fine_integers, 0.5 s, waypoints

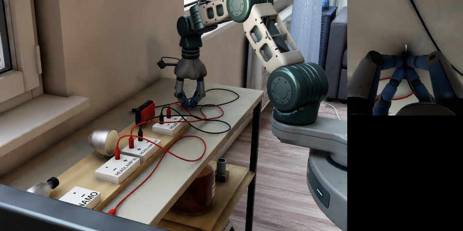R 461 -462 22, 0 0 -100, -72 -69 0, 12, tips 0 -19 157, 18 0 157, 0 13 155, -13 0 155. Base. Camera 516 1042 576, 0 -93 -37, -100 0 0
46076,-46220,2167,28909,-12295,-15,1231,0,-1872,15719,1787,0,15684,0,1259,15483,-1266,0,15477,0,0,0

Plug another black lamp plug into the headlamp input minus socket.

45467,-44478,6432,30525,-7335,45,0,0,-1465,15564,1199,0,15485,0,1095,15445,-1139,0,15439,7,0,6
